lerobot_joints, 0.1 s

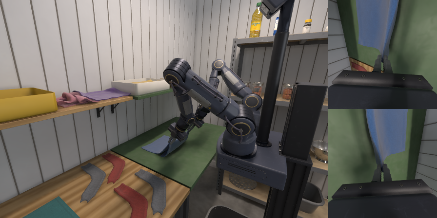R joints -2 48 17 128 -123 43 37, 438 -101 122, 51 -1 -86, 86 -3 51, 6. L joints 15 46 25 129 -127 42 25, 444 149 121, 50 -2 -86, -86 3 -50, 6. Torso joints 589. Base. Camera -36 909 585, 55 -79 -27, -82 -58 1
{"right_j1.pos": -2.1, "right_j2.pos": 48.0, "right_j3.pos": 16.5, "right_j4.pos": 128.2, "right_j5.pos": -122.5, "right_j6.pos": 42.7, "right_j7.pos": 37.3, "right_grip.pos": 5, "left_j1.pos": 15.3, "left_j2.pos": 46.0, "left_j3.pos": 24.7, "left_j4.pos": 129.5, "left_j5.pos": -127.1, "left_j6.pos": 42.0, "left_j7.pos": 24.9, "left_grip.pos": 5, "t1.pos": 589.4, "forward.pos": 0.0, "left.pos": 0.0, "turn_left.pos": 0.0}

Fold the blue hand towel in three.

{"right_j1.pos": -1.4, "right_j2.pos": 51.3, "right_j3.pos": 16.4, "right_j4.pos": 129.4, "right_j5.pos": -124.1, "right_j6.pos": 43.8, "right_j7.pos": 39.5, "right_grip.pos": 7, "left_j1.pos": 16.2, "left_j2.pos": 49.3, "left_j3.pos": 24.0, "left_j4.pos": 131.2, "left_j5.pos": -129.8, "left_j6.pos": 44.2, "left_j7.pos": 27.2, "left_grip.pos": 7, "t1.pos": 589.4, "forward.pos": 0.1, "left.pos": -0.1, "turn_left.pos": 0.0}
